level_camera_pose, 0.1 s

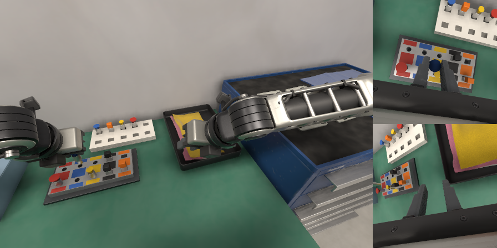R 3 335 311, -50 76 42, 87 42 26, 29. L -297 344 297, -16 84 52, 96 0 29, 21. Base. Head -20 40. Camera 466, 0 64 77, 100 0 0
R501584328450576542587542526029 L426586324484584552596500529021 B500500500 E500500

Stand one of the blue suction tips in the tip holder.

L422590319484584552596500529000
